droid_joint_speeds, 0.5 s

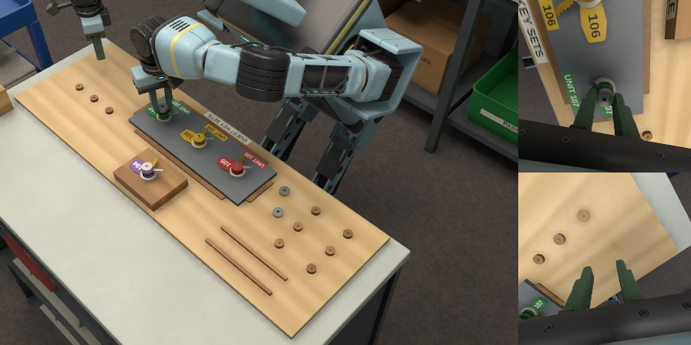R joints 133 75 -79 119 -77 107 73, 410 -376 103, 0 0 -100, -45 -89 0, 33. L joints 148 -8 -101 85 -63 78 157, 409 -129 69, 0 0 -100, 93 -36 1, 24. Torso joints 335. Base. Camera 1026 804 1097, -46 -45 -76, -70 72 0

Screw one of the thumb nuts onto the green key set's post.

[0.00, 0.00, 0.00, 0.00, 0.00, 0.00, 0.00, 0.70, -0.02, 0.00, -0.02, 0.01, -0.02, -0.02, 0.01, 0.84, 0.000, 0.000, 0.000, 0.000]
